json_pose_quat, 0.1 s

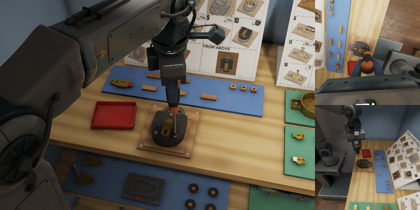R 388 -133 1064, 1 0 -100, -94 -33 -1, 31. Camera -93 -257 1584, 63 21 -75, 25 -97 -6
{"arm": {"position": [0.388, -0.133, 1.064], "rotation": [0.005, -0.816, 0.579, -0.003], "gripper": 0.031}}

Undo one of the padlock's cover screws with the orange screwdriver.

{"arm": {"position": [0.387, -0.133, 1.070], "rotation": [-0.001, -0.847, 0.532, -0.001], "gripper": 0.000}}
